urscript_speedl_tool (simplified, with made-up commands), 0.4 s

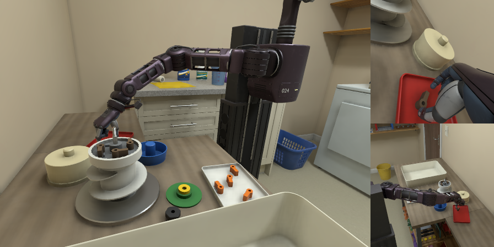R -262 302 618, 0 100 0, -61 0 -79, 25, tips 12 13 104, 12 65 105, 5 36 60, -9 34 51, -19 33 46. Base. Camera 1139, 1 34 94, 100 -4 0

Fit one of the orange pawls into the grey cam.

speedl(in_tool([0.131, -0.031, -0.084, 0.00, 0.00, -0.14]), a=5)
rq_move(175)
set_thumb([0.000, 0.000, 0.000])
set_index([0.000, 0.000, 0.000])
set_middle([0.000, 0.000, 0.000])
set_ring([0.000, -0.001, 0.012])
set_little([0.002, -0.001, 0.003])
set_base([0.000, 0.000, 0.000])
